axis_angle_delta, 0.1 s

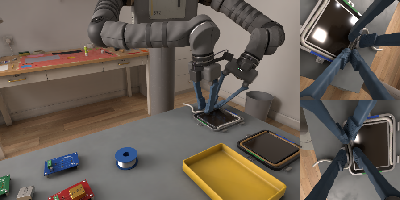R 540 16 27, -5 17 -98, 95 32 0, 14. L 525 63 25, -2 -54 -84, -73 -56 38, 0. Camera 1094 -279 335, -89 16 -42, 19 98 -3

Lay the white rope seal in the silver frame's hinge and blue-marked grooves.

right position: 0.7 -0.9 2.6; rotation: -0.97 -0.26 -0.01 1.1; gripper: 2.0
left position: 0.0 0.0 -0.2; gripper: 0.0
